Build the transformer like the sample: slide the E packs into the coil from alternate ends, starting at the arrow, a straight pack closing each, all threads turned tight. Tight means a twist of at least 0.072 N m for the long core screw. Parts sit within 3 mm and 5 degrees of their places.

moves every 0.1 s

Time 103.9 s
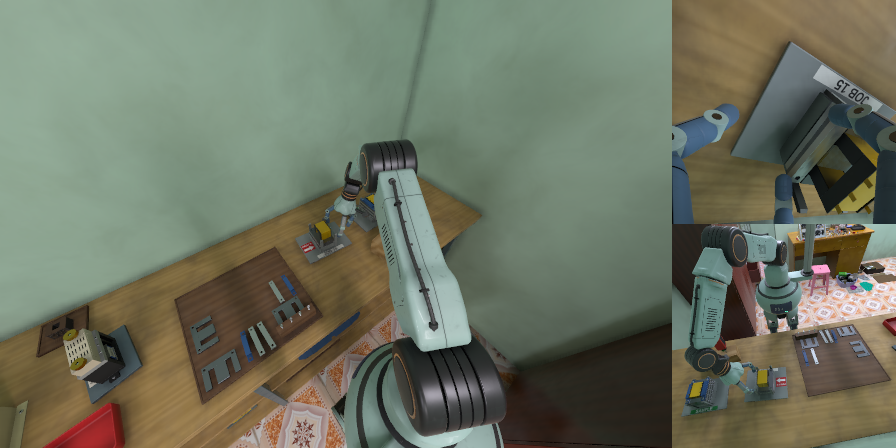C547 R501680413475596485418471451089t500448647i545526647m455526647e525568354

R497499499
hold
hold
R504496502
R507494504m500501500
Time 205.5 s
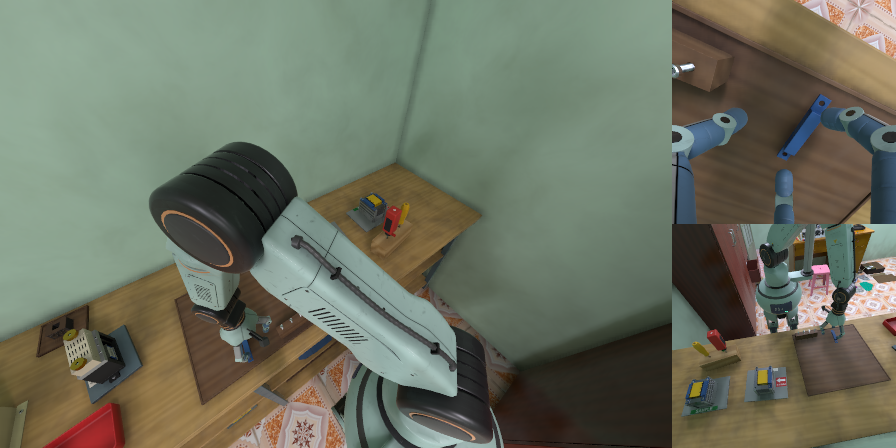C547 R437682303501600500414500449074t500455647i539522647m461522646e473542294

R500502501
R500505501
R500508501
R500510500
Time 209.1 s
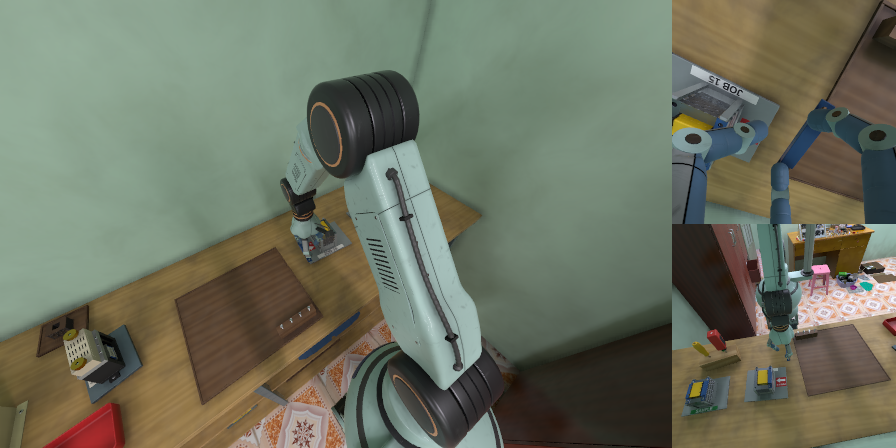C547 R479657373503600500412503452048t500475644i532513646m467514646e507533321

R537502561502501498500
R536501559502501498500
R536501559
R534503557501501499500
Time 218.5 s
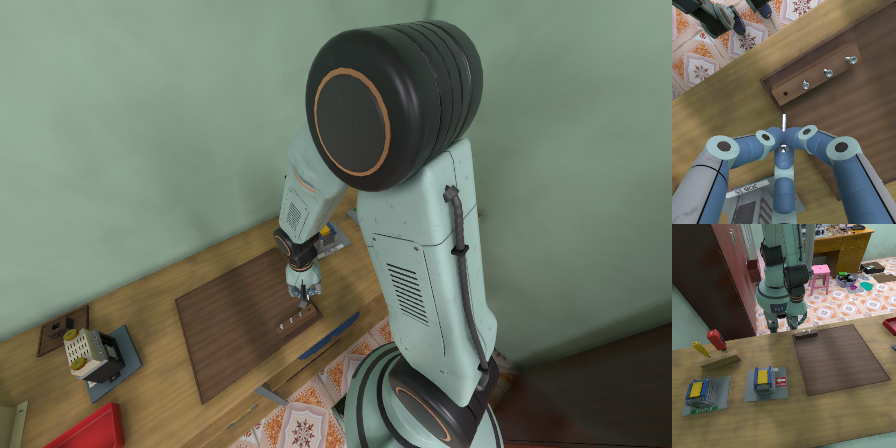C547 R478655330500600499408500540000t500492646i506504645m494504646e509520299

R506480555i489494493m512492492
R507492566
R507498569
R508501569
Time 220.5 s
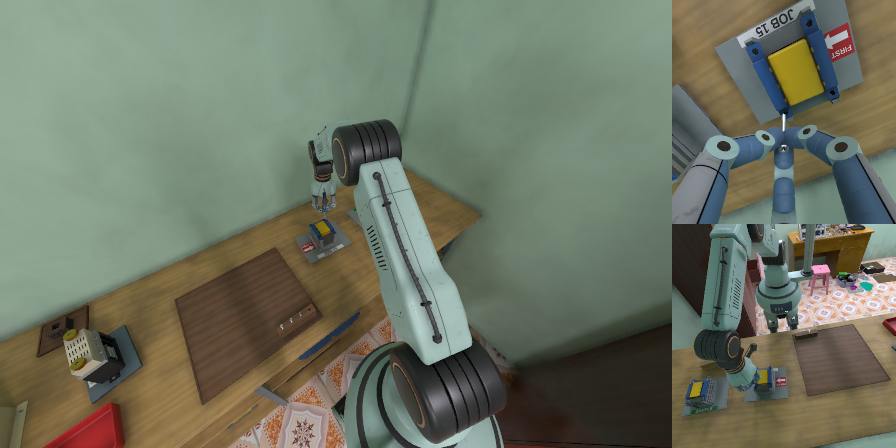C547 R487657416500600499408500540000t500492646i507503645m493504646e511555343

hold
hold
hold
R499501501
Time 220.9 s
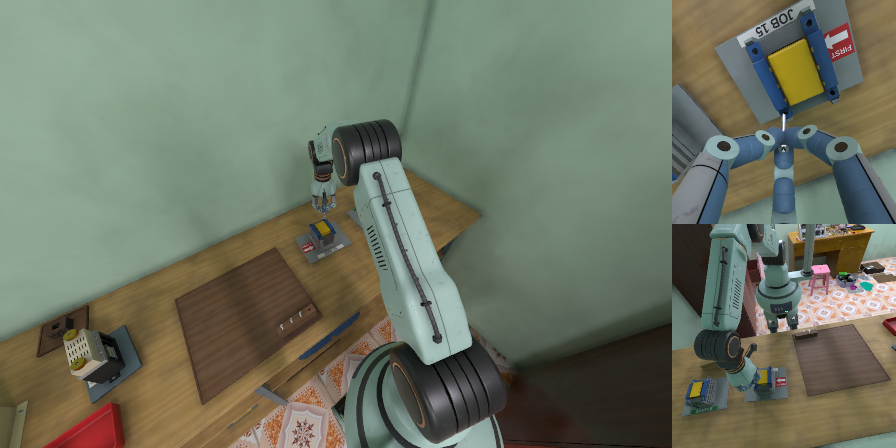C547 R487657416500600499408500540000t500492646i507503645m493504646e511555343

R497503502
R497505502
R499505501
R500505500
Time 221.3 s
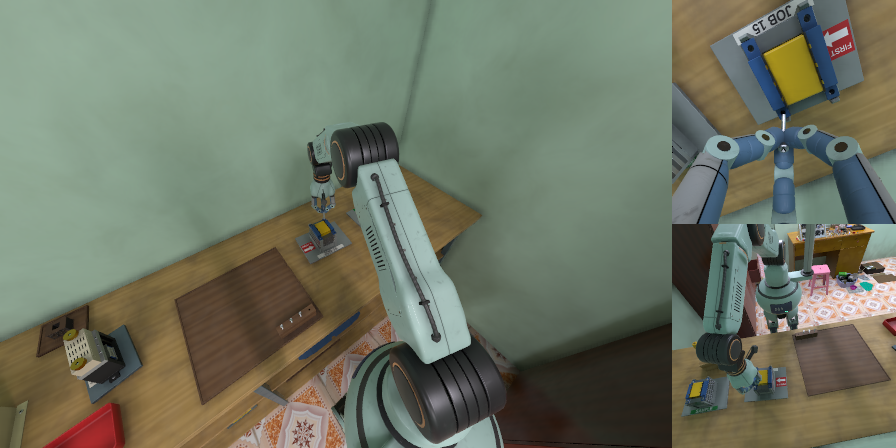C547 R486659416500600499408500540000t500492646i507503645m493504646e511556344

R500505500
R500505500
R500504500
R500504499
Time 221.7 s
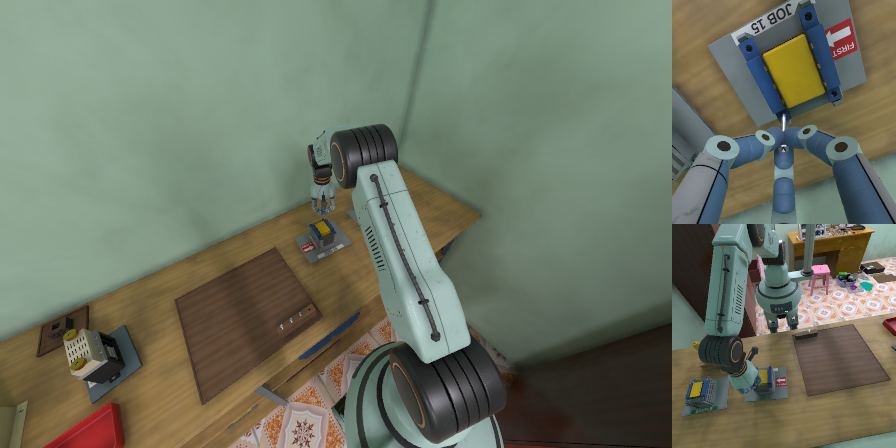C547 R486661416500600499408500540000t500492646i507503645m493504646e510557345

R500505499
R501506500
R501505501i493496496
R500504501
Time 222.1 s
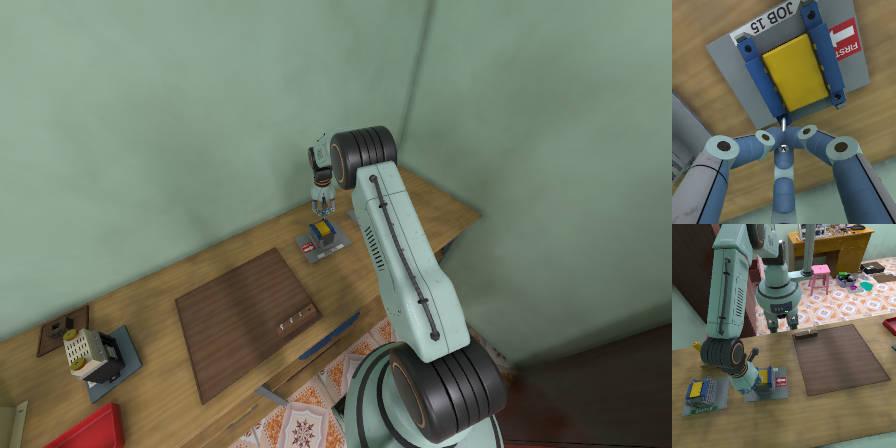C547 R487663416500600499408500540000t500492646i506504645m493504646e510558345

R500504500t500504498i496498497m504497497
Rt500501500i500499500m501500500
Rt500498500i502501500m498501500
Rt500496500i504502500m497502500
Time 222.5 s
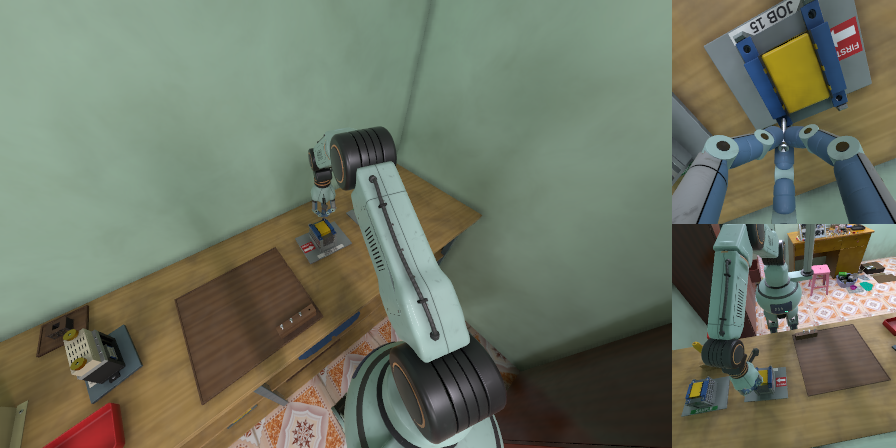C547 R487664416500600499408500540003t500490646i508504646m492505647e510559345

Rt500496500i504502500m496502500
Rt500497500m496502500
Rt500498500
Rt500498500i502501501m498501500
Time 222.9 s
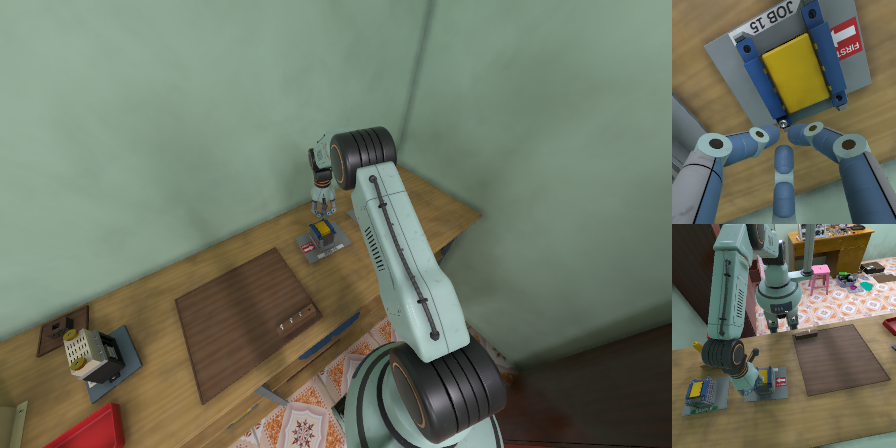C547 R487664416500600499408500540011t500487646i511506646m488507646e510559345

hold
hold
Ri501501500
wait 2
R500498500
R500497499
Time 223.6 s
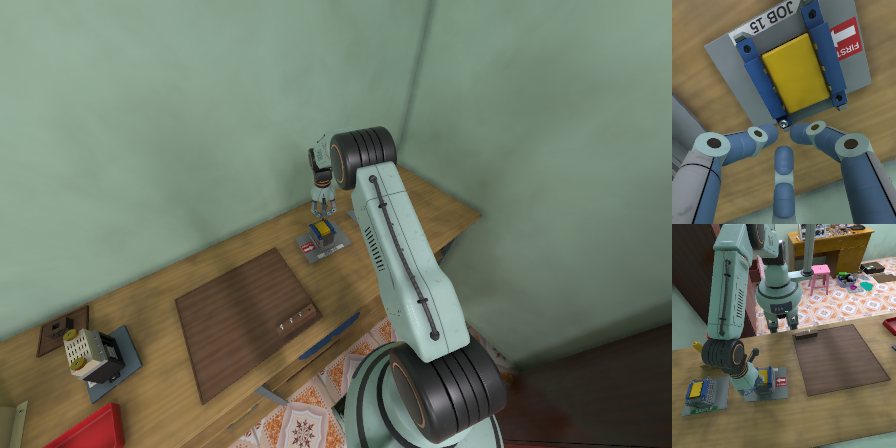C547 R487664416500600499408500540014t500485646i513507646m487507647e510559345

R499497492500498500500
R497499482500495500500
R493499464500491500500
R491500447500487500500
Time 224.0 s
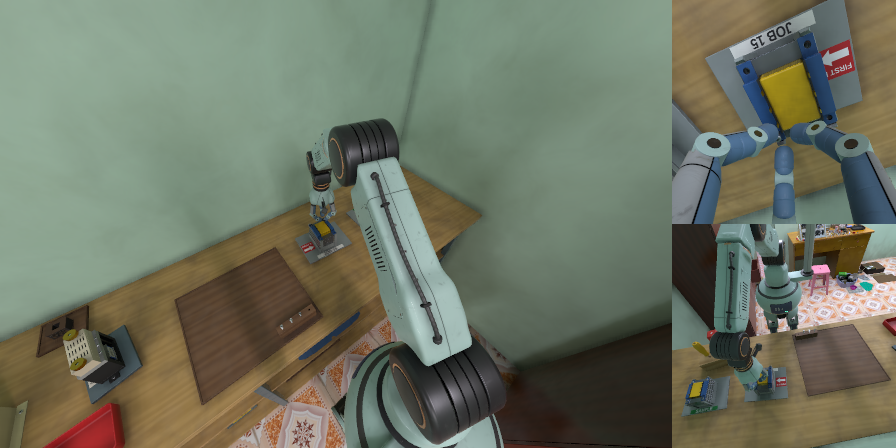C547 R485663408500600499406500533014t500485646i513508646m487507647e509552341

R490499436500484500500
R489500432499483499500
R489500432499482499500
R488500432499482500500
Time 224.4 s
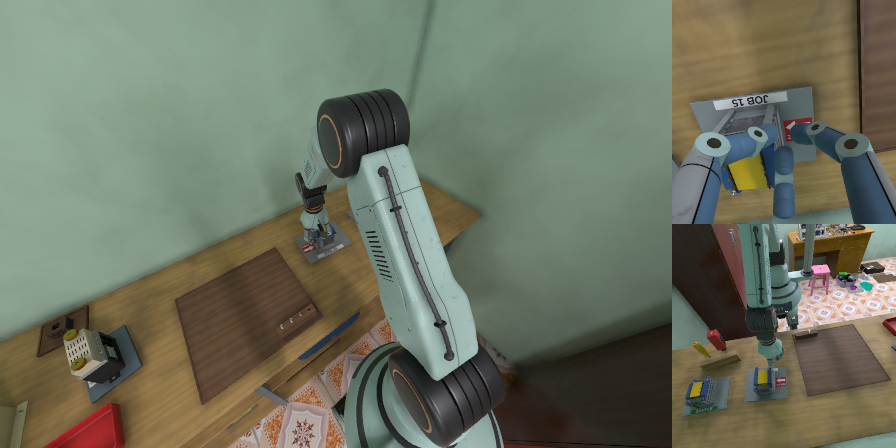C547 R481663379500600500400500509014t500485646i513508646m487507647e507537327

R489500432499483500500
R489501432499483500500
R488501432499482500500
R488500432499482500500
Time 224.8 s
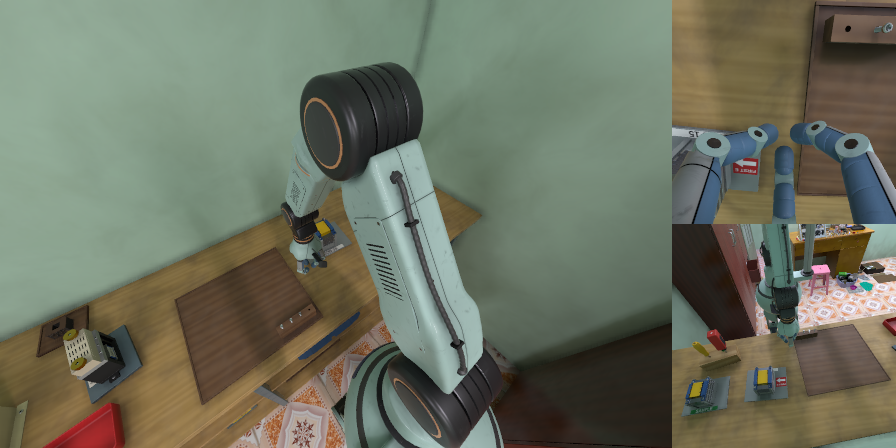C547 R476663350500600500402500482014t500485646i513508646m487507647e504528312

R489500433499483500500
R489503437498484500500
R491515451498487500500
R494525466499491500500
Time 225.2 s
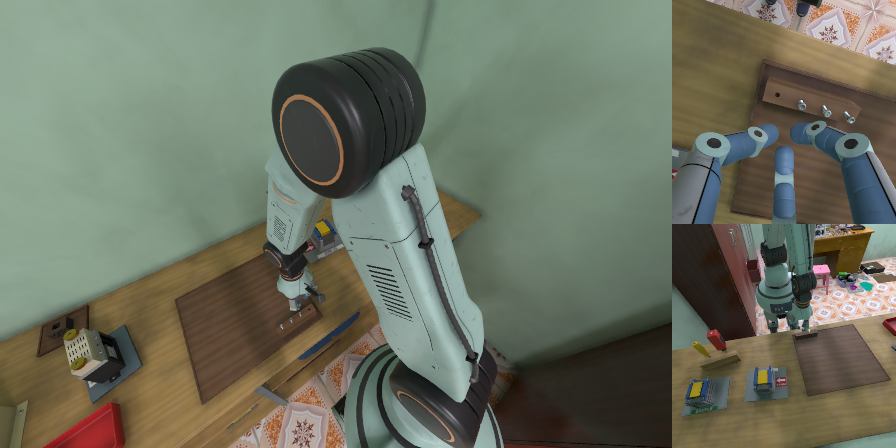C547 R472666324501600500408500460014t500485646i513508646m487507647e500525302

R497522483499496500500
R498513494
R500506499
hold
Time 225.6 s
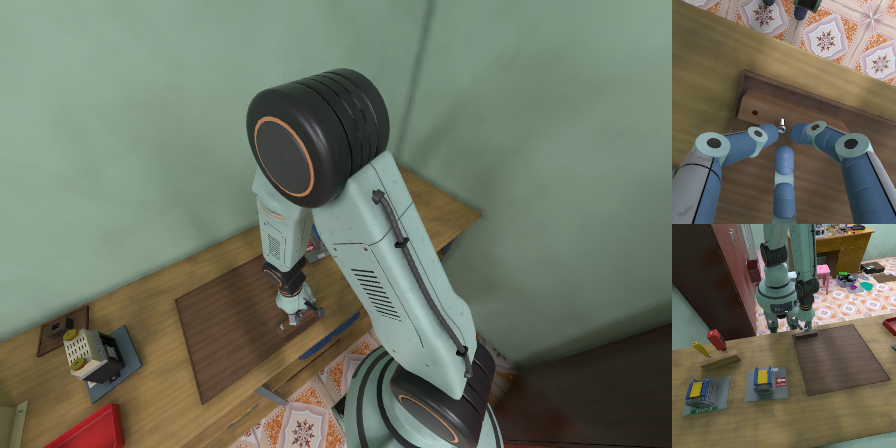C547 R471672319501600499410500457014t500485646i513508646m487507647e495528303

hold
hold
R501504501
R501509501
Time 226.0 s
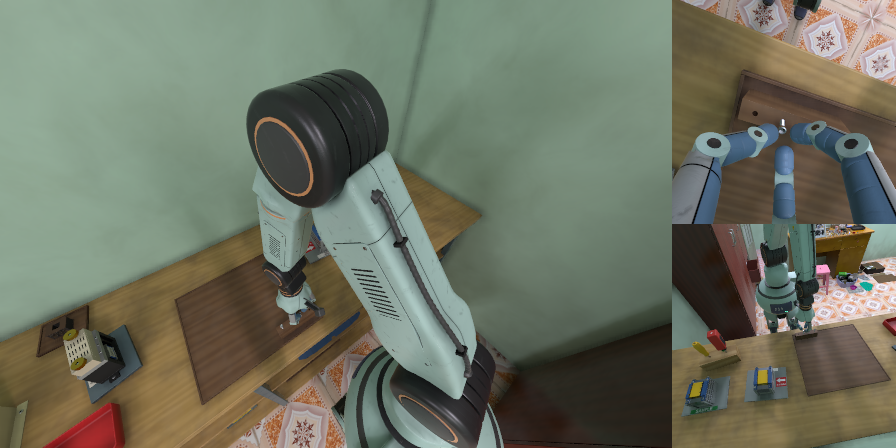C547 R472673319501600499410500457014t500485646i513508646m487507647e495529304

R501511501
R500511501
R500509500
R500507500t500504500i496498500m504497500
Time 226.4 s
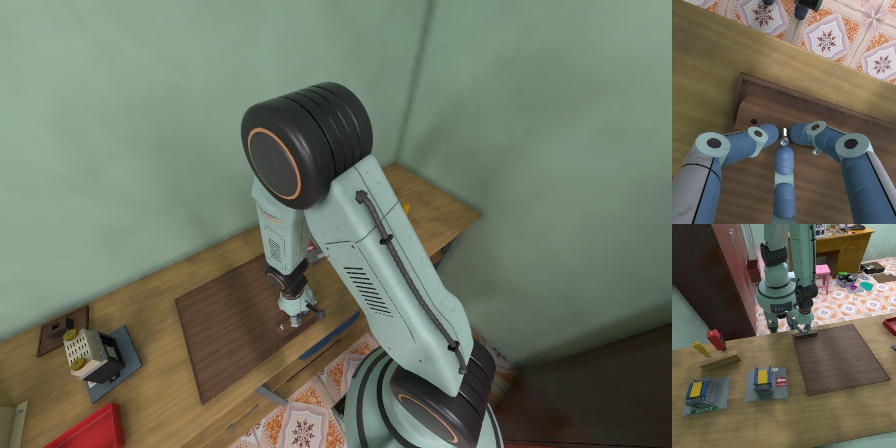C547 R472678320501600499410500457014t500485646i513508646m487507647e492532307

hold
Rt500504500i496498500m504497500
Rt500504500i496497500m505498500
Rt500504500i496497500m505498500
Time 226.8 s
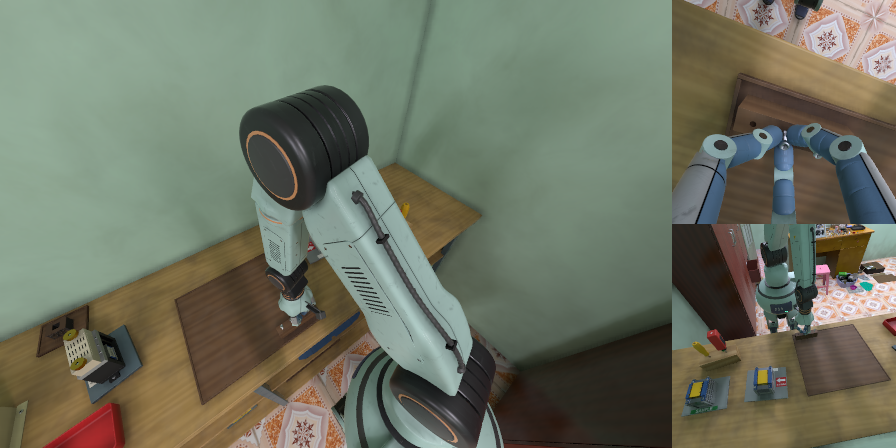C547 R472678320501600499410500457004t500490646i509505647m491505647e491533307

Rt500504500i496497500m505497500
Rt500501499i497498498m503498498
Rt500505496i491496494m508495494
Rt500509494i487493491m513493490
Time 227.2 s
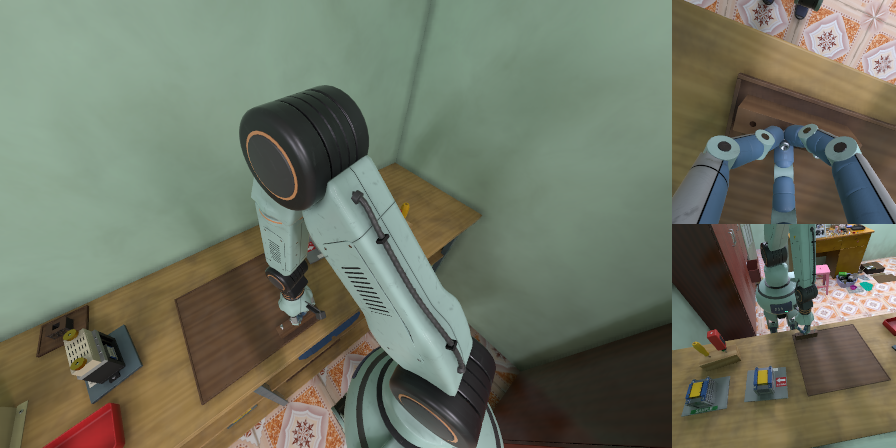C547 R472678320501600499410500457000t500491646i508504647m493503647e491533307

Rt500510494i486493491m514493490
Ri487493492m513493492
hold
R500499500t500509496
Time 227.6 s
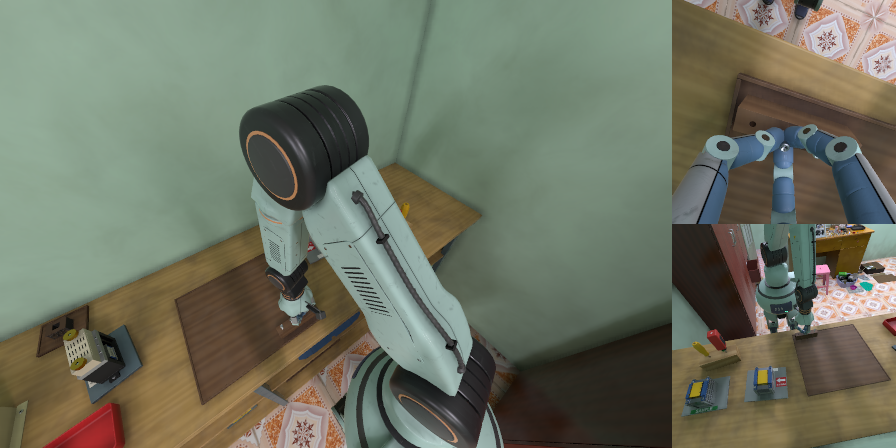C547 R472678320501600499410500457000t500492645i507504646m494503646e491533307

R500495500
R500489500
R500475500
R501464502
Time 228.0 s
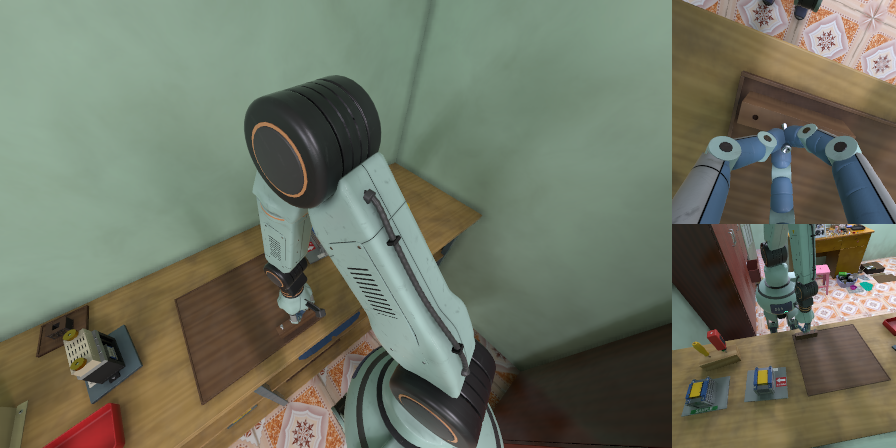C547 R472673320501600499410500457000t500494645i507503646m493500646e495529304

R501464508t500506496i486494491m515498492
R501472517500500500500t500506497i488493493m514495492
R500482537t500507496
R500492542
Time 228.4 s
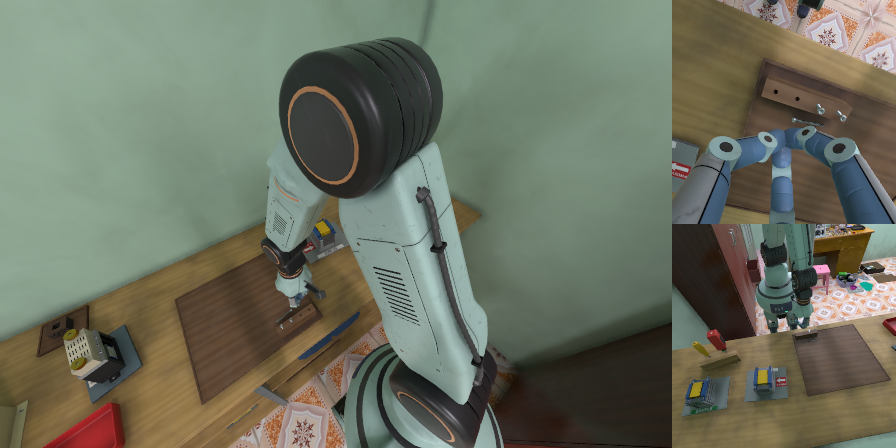C547 R472660328500600499410500457000t500495645i506504646m493501647e504523301

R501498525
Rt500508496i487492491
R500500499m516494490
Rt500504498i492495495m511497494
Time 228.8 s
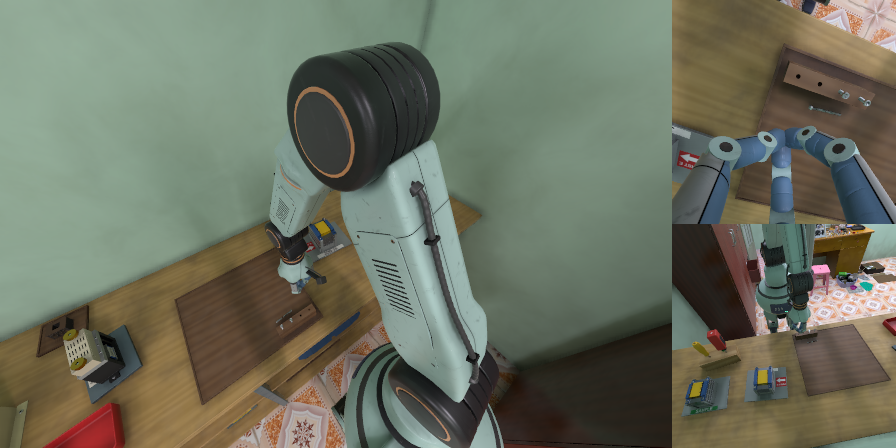C547 R472660334500600499410500457000t500494645i506504646m492501647e504524304

Rt500500499i498498498m506500497
R500500500500499500500t500499500i498499499m505501498
R499501499500496500500t500493501i504502500m499504499
R497502498500490500500t500485501i512507500m490509500
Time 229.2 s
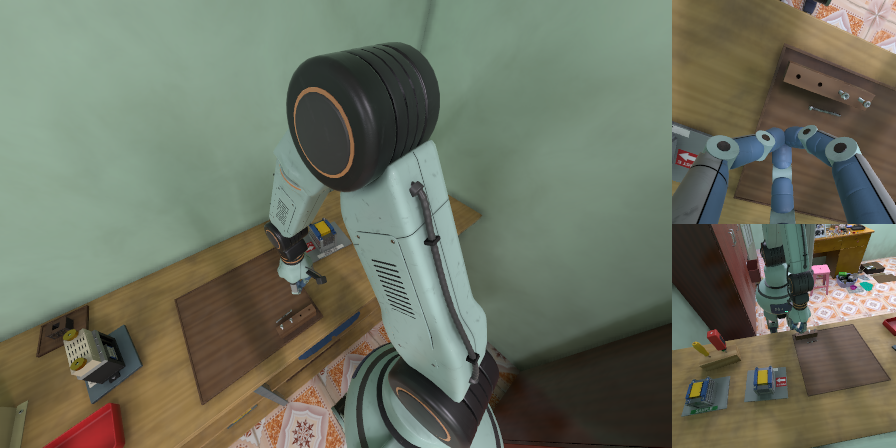C547 R472660334500600499411500454001t500492645i507504646m492503647e504524303

R493505496500479500500t500482501i515509500m485511500
R489507493500469500500
R487509491500462500500
R487509491500459501500m497501500
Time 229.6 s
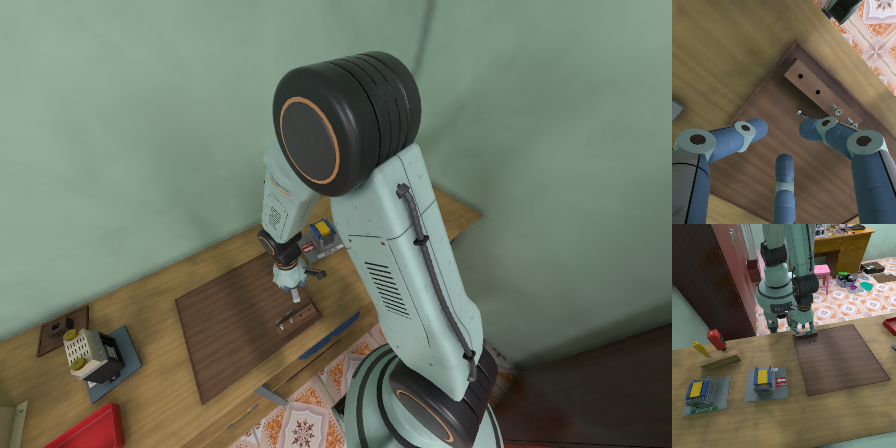C547 R468663331501600499438500422035t500474646i521513646m478513647e500526304

R486509491500458501500
R486509491500458500500
R486510491500457500500
R486510491500457501500
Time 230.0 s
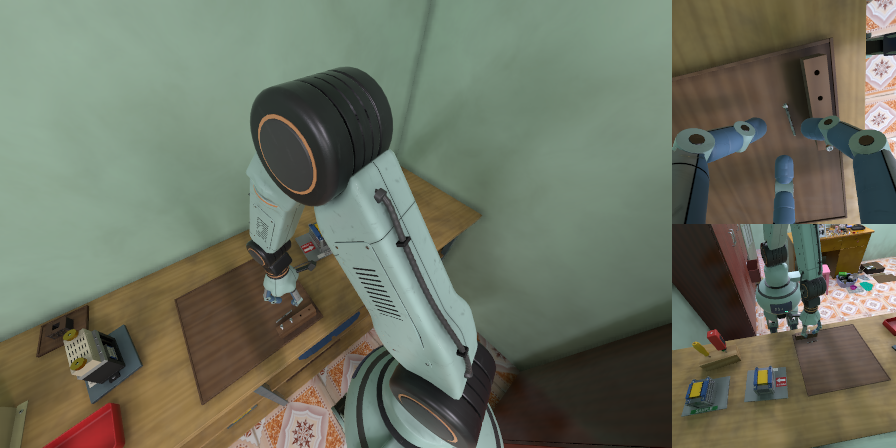C547 R462667328501600499497499400037t500474646i522513647m477513647e495529304

R486509491500458501500
R487509492500460500500
R490509493500467500500
R493511495500477501500
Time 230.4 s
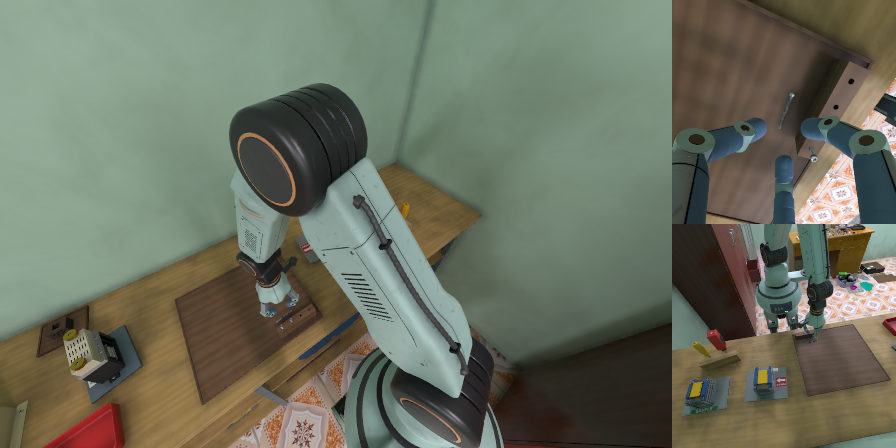C547 R457671324501600499552499415037t500474646i522513647m477513647e490532304

R496516497500488501500
R499521499500496500500
R500523500
R500521500
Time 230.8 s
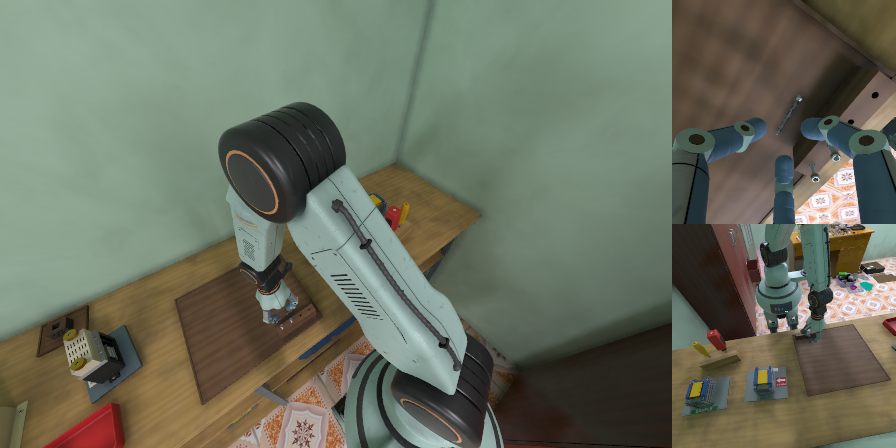C547 R456679323501600499561499421037t500474646i522513647m477513647e484537306

R500514500
R500507500
hold
hold
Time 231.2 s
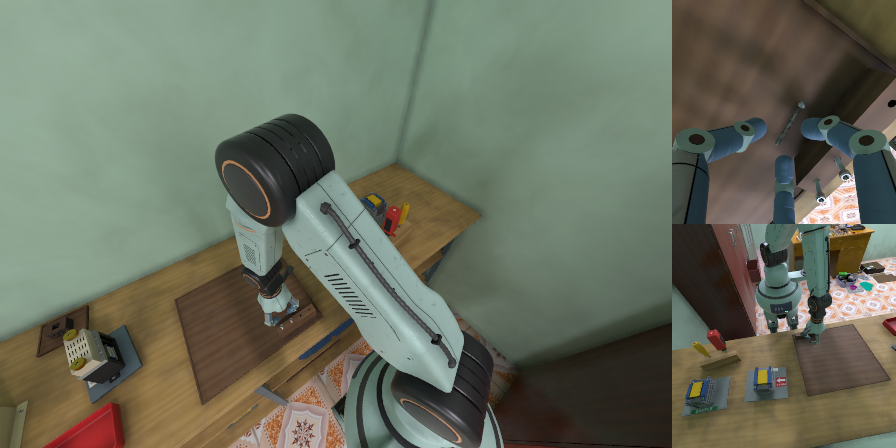C547 R456683323501600499561499421037t500474646i522513647m477513647e482540308

R500502501
R500505501
R501509500
R501511500
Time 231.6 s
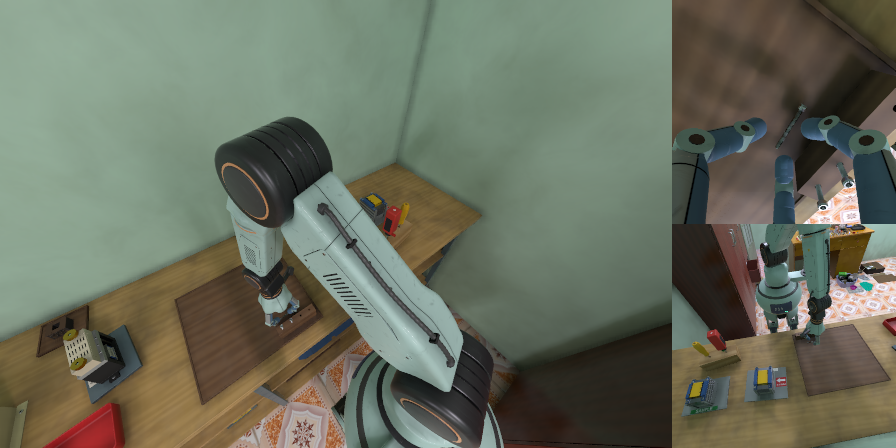C547 R456685324501600499561499421037t500474646i522513647m477513647e481542309

R501510500
R500507500
R500504500
R500503501
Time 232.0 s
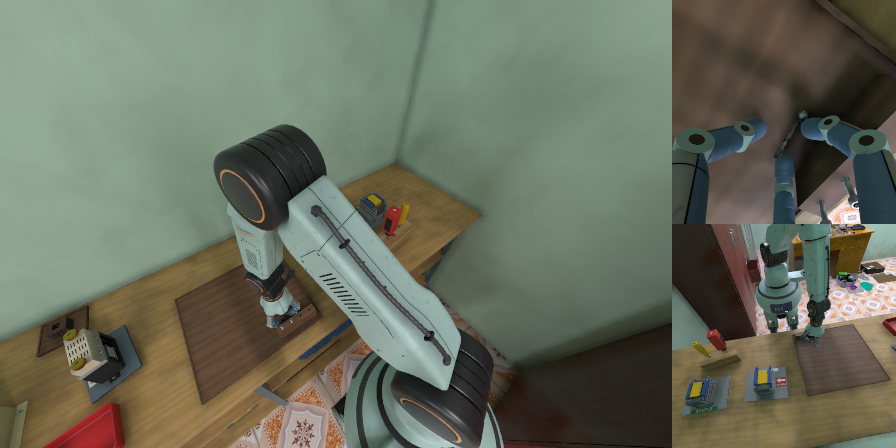C547 R456688324501600499561499421037t500474646i522513647m477513647e479544310

R498502503500502500500
R496500504500505500500
R495500507500507500500
R494500508500509500500
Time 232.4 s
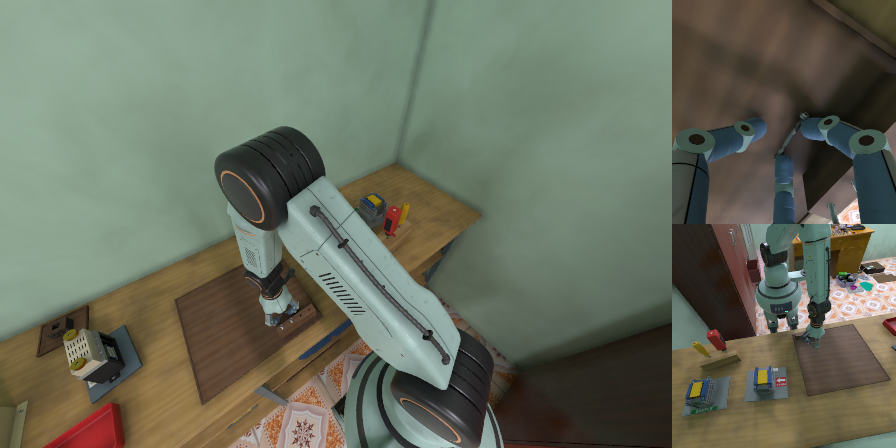C547 R454689326501600499556499417037t500474646i522513647m477513647e479545311

R493500509500510500500
R493499509500510501500
R493500509500510500500
R493500509500511500500
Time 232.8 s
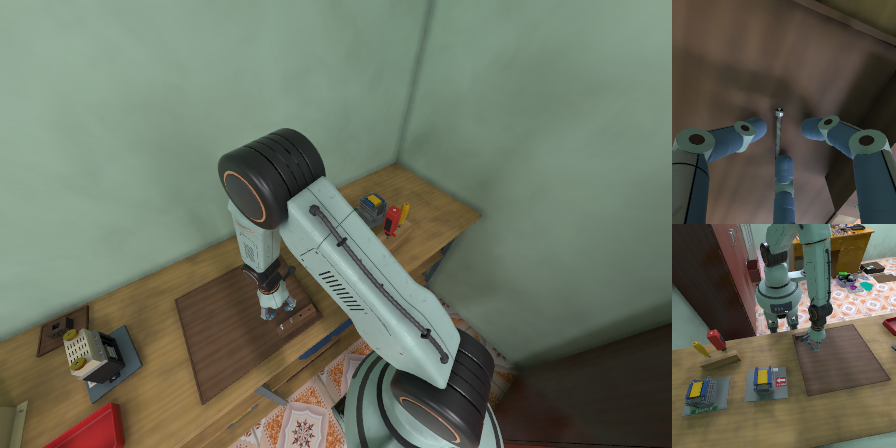C547 R451689329500600499543499410037t500474646i522513647m477513647e479546312

R493500509500511500500
R494500509500510500500
R495500507500507500500
R496500505501505500500
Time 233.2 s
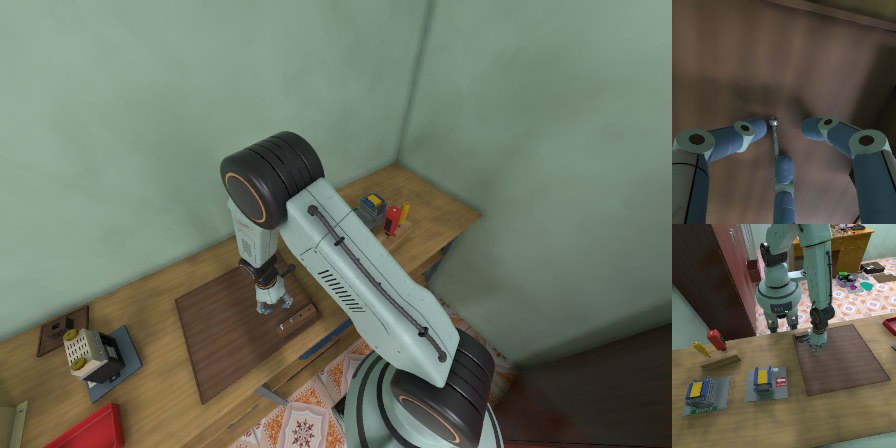C547 R449689333500600499529499404037t500474646i522513647m477513647e478548314

R498498502
R500495500
R501490499
R501487499
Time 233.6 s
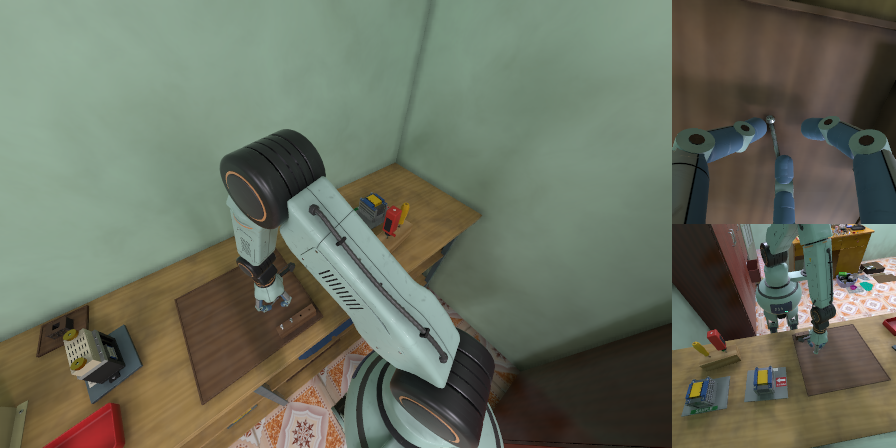C547 R448687333500600500527500404037t500474646i522513647m477513647e479546313

R500490499
hold
R500499500
hold
hold
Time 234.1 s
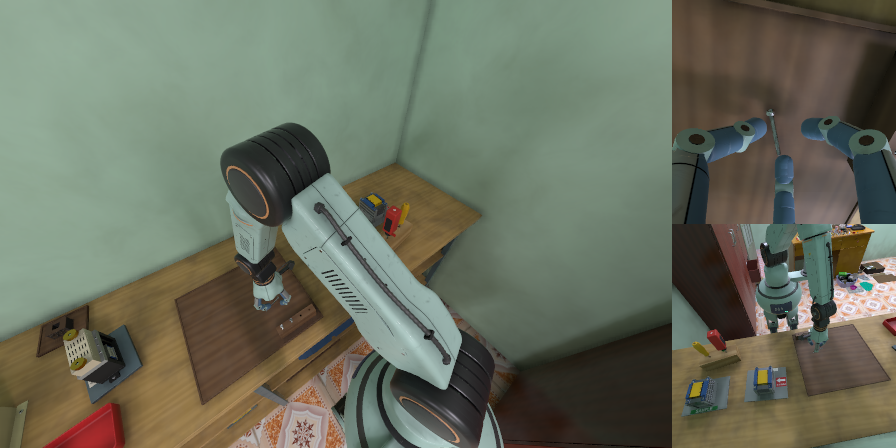C547 R448684333500600500527500404037t500474646i522513647m477513647e481544312

hold
Rt500498501i503501501m498501501
Rt500484505i514508504m486508504
Rt500464505i531518504m469518504
Rt500455500i539522500m459524499
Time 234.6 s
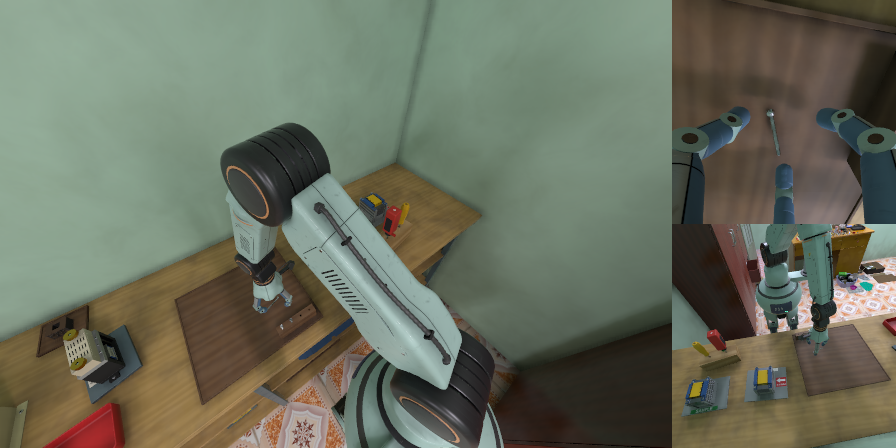C547 R448684333500600500527500404085t500448652i543525651m457525652e481544312

Rt500463496i535520496m465520496
Rt500478495m479512495
Rt500489497
hold
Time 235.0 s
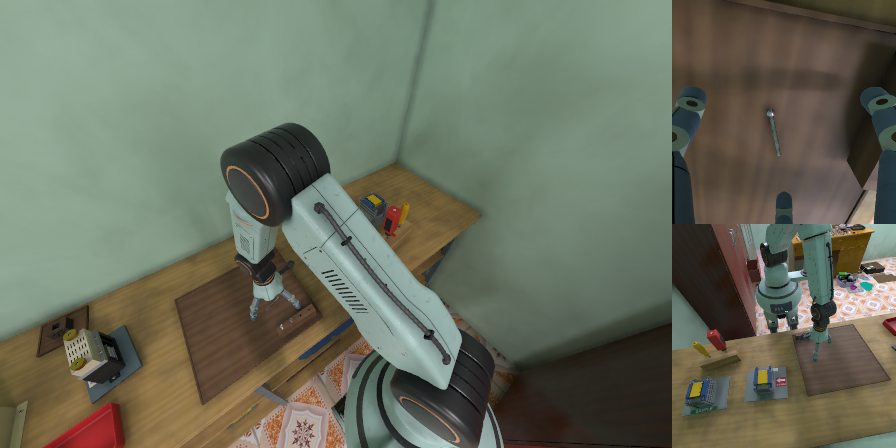C547 R448684333500600500527500404142t500418647i570540647m430541647e481544312

hold
Rt500504500i498499500m502498500
R500500500500498500500t500513500i490494500m510494500
R499500500500495500500t500512500m510494500
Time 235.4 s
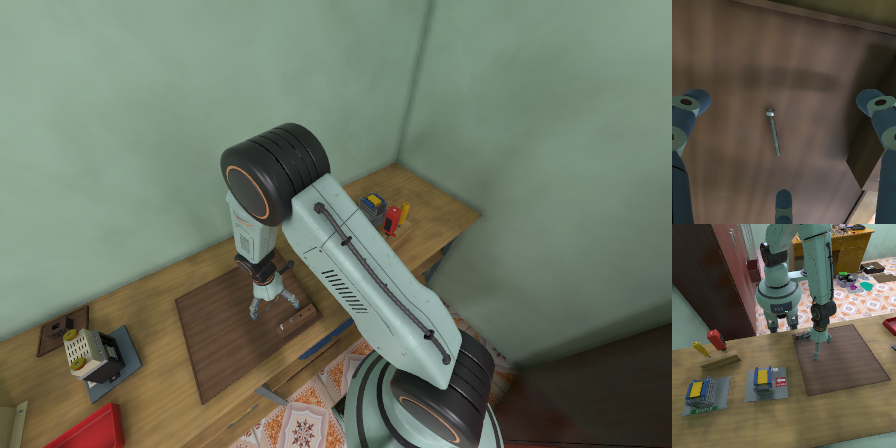C547 R448684333500600500529500404132t500426647i564537647m436537647e481544312

R499501501500493500500t500510499i491495499m509495499
R499501501500491500500t500507499i491495499m509495499
R500501501500489500500t500506500i491495500m510495500
R500501501500489500500t500505500i490494500m511494500
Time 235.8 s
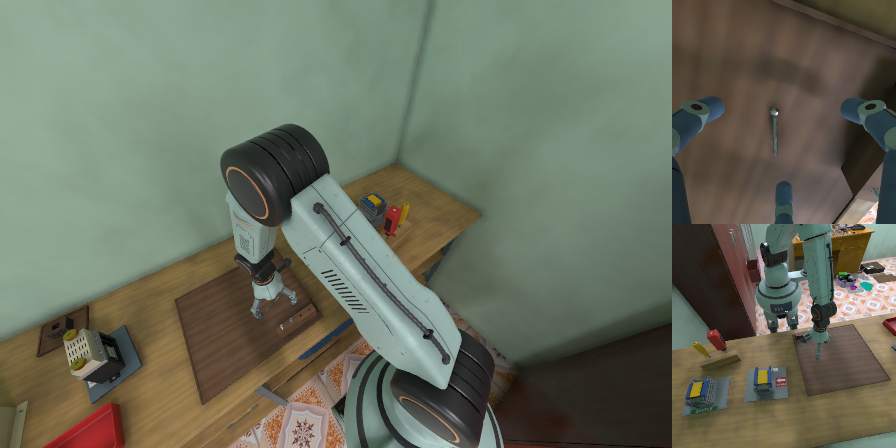C547 R448684334500600500543500410108t500435647i553531647m448530647e480545312

R499501502500490500500t500506500i489494500m511494500
R499501502499490500500t500508500i490494500m510494500
R499500501499489500500t500508500i490494499m510494498
R499500501500489500500t500509500i490494495m510494494
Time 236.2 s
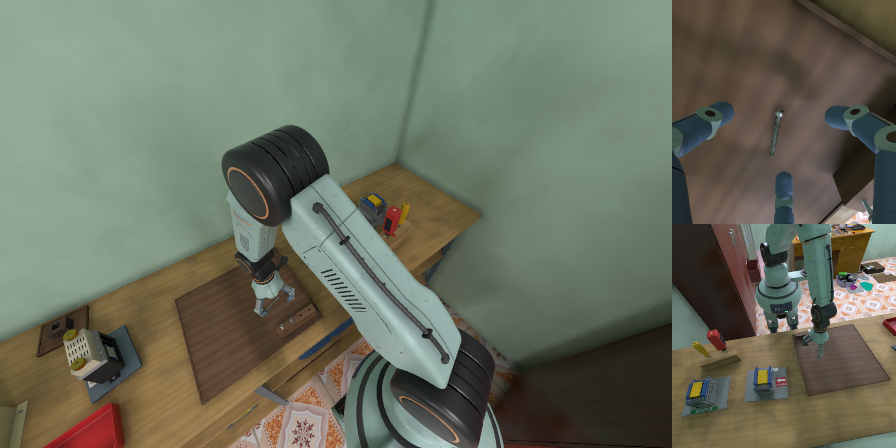C547 R448685334500600499557499418083t500444647i540523646m460523645e480545313

R499501501501490500500t500509500i490494491m510494491
R499501501500491500500t500509500i488493487m512493488
R499500501500492500500t500511495i490494491m511494492
Rt500512491i490494495m510494495
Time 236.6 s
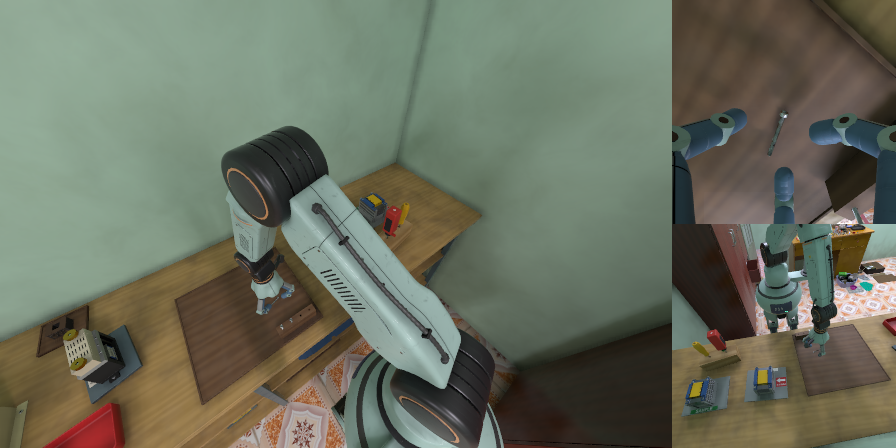C547 R447685335501600499567499425052t500458644i526515634m474515634e480546313

R500500500500498500500t500512489i491495499m508495499
Rt500513490i489494499m510494499
Ri495497500m505497500
Rt500507498i495497500m505497500
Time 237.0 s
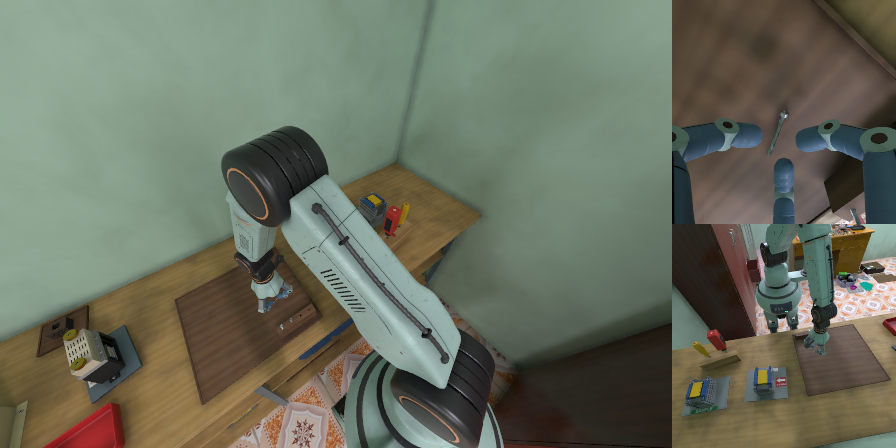C547 R447685335501600499567499426029t500472632i517510633m483510633e480546313

Rt500505500m502499500
Rt500505500
Rt500506500
Rt500506500
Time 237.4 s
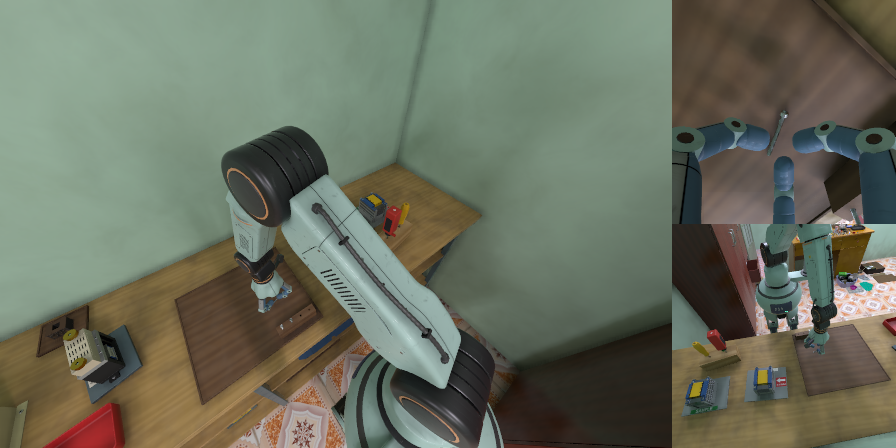C547 R447685335501600499567499426021t500479633i515508633m485509633e480546313

Rt500505500
Rt500501499i497498498m503498498
Rt500500499i500500499m501500500
Rt500501500i501500500
hold
Rm499500500
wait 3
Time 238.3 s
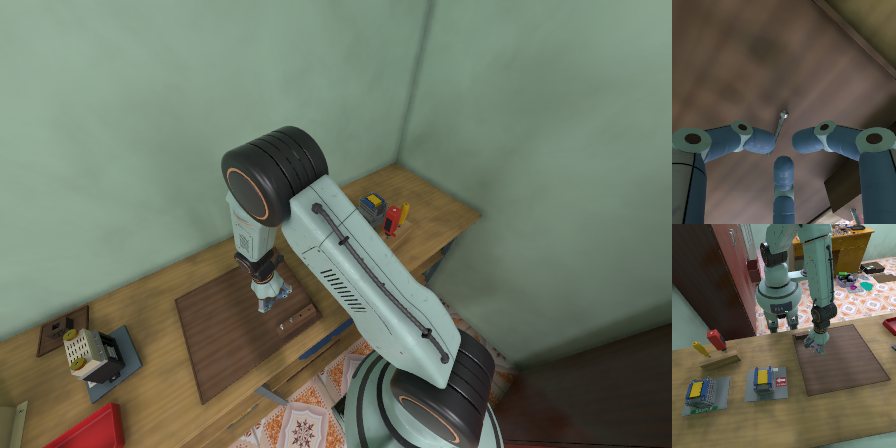C547 R447685335501600499567499426018t500483632i515508633m485508633e480546313

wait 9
R500503500t500498500i502502500m498501500
R500506500
R501509499500500501500
R501510499500499501500
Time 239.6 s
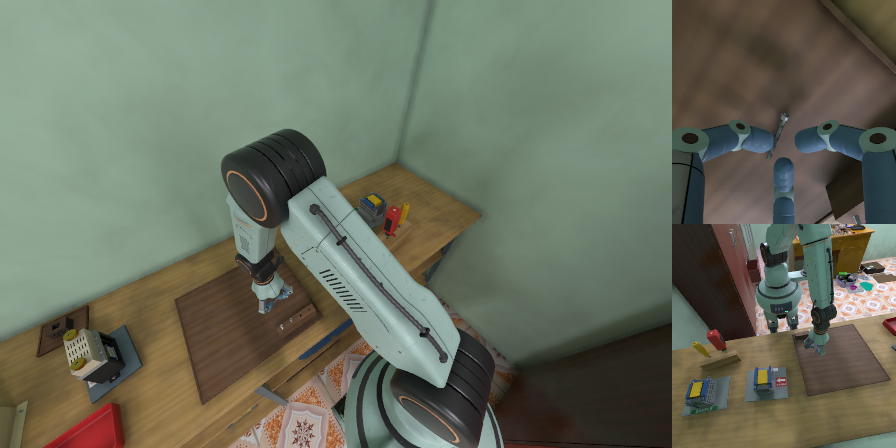C547 R448687335500600499567499426022t500481632i516510633m484509633e479547314

R500509500
R500507500
R500507500
R500508500
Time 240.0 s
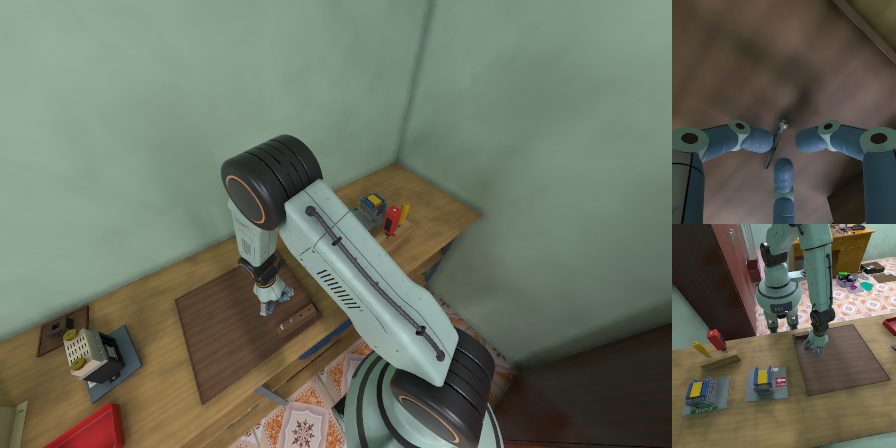C547 R448691335500600499568499427022t500481632i517510633m484509633e478550315

R500506500
hold
R500501500
hold
hold
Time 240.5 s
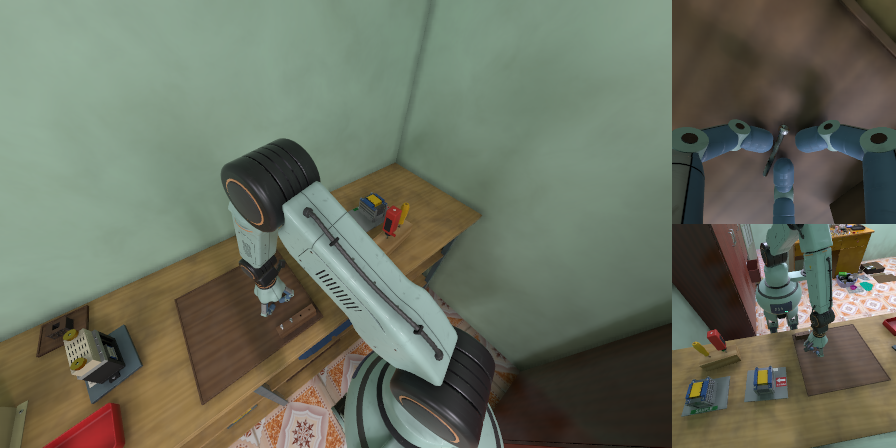C547 R447692335500600499568500427022t500481632i517510633m484509633e477551315

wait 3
R500501500
hold
R500501500
R500501500
hold
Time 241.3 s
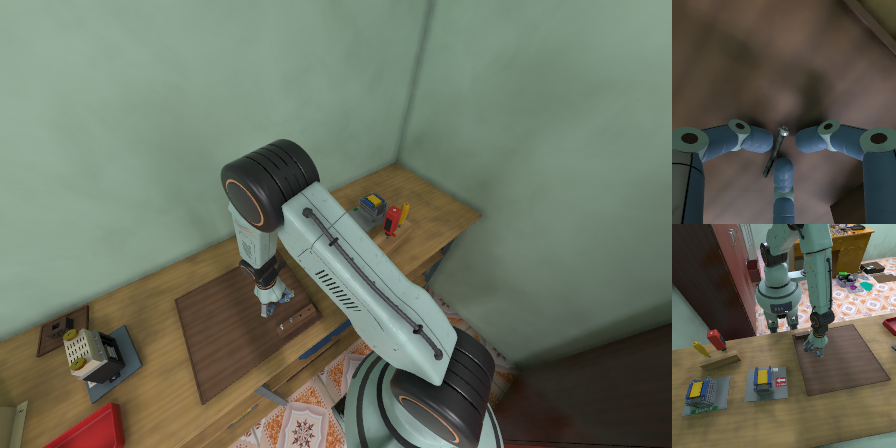C547 R447693335500600499568500427022t500481632i517510633m484509633e477551315

R500501500
hold
hold
hold
Rt500505500i496497500m504498500
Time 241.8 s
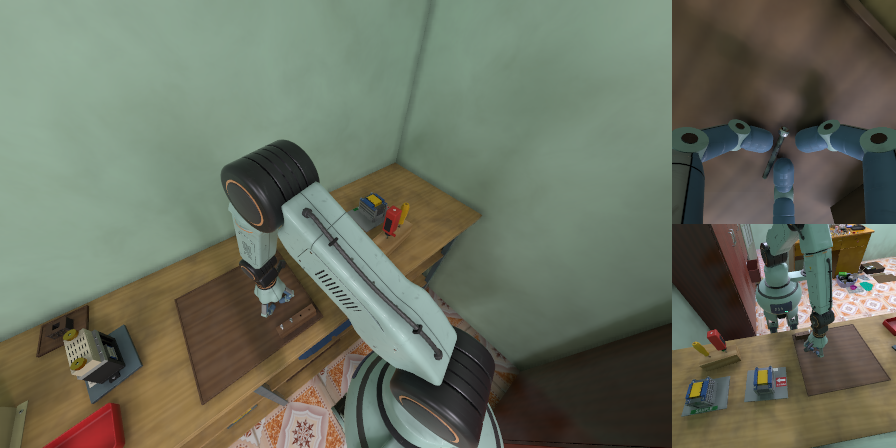C547 R447693335500600499568500427022t500481632i517510633m484509633e477551315

hold
Rt500505500i496497500m504498500
Rt500504500i495498500m504498500
Rt500504500i495498500m504498500
